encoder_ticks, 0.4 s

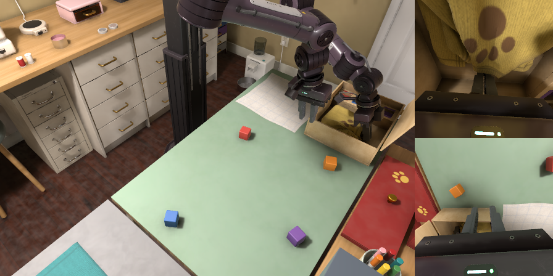R joints 87 36 -108 94 -61 -7 58, 518 -135 157, 14 10 -98, -99 3 -14, 22. L joints 44 -14 -12 26 12 -51 6, 682 52 28, 35 -1 -94, 2 100 0, 2. Torso joints 854. Base. Camera 712 -846 759, -45 54 -72, 77 63 -1
3042,2460,815,3115,1359,1965,2703,22,2545,1888,1910,2347,2182,1465,2118,2,854,0,0,2048

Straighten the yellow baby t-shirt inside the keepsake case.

3042,2459,815,3115,1359,1966,2703,22,2536,1890,1909,2363,2185,1458,2115,0,854,0,0,2048
